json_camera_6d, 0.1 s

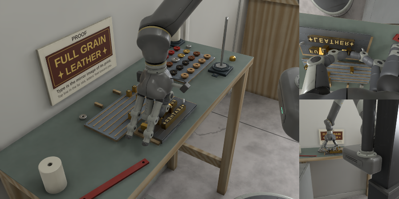R 27 58 954, 5 82 57, -52 50 -69, 7, tips 0 -17 158, 30 121 161, 0 13 159, -30 117 164. Base. Camera 631, -3 -82 -57
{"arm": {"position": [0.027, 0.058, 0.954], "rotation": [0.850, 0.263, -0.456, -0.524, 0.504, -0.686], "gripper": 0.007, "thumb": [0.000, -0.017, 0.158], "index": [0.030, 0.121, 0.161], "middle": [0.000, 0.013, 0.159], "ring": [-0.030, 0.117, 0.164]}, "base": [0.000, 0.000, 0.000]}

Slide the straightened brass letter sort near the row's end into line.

{"arm": {"position": [0.025, 0.056, 0.953], "rotation": [0.840, 0.257, -0.477, -0.538, 0.502, -0.677], "gripper": 0.000, "thumb": [0.000, -0.014, 0.156], "index": [0.030, 0.113, 0.167], "middle": [0.000, 0.007, 0.157], "ring": [-0.030, 0.111, 0.168]}, "base": [0.000, 0.000, 0.000]}
